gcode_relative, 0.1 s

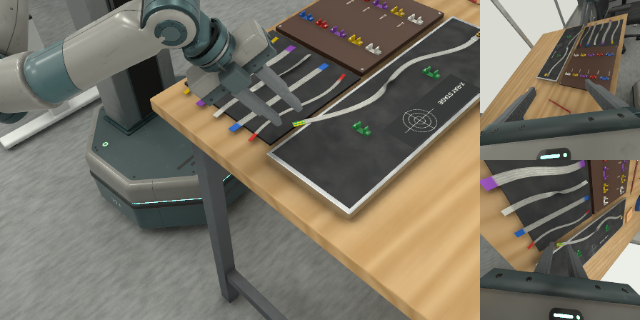R 678 -214 853, 33 48 -81, 50 64 58, 30. L 605 362 983, 51 -64 -57, -86 -41 -30, 128. Camera 1043 -678 1394, -48 46 -75, 74 67 -6

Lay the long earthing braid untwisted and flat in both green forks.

T1 G91 G1 X0.0 Y0.0 Z0.0 A0.0 B0.0 C0.0 S29.0
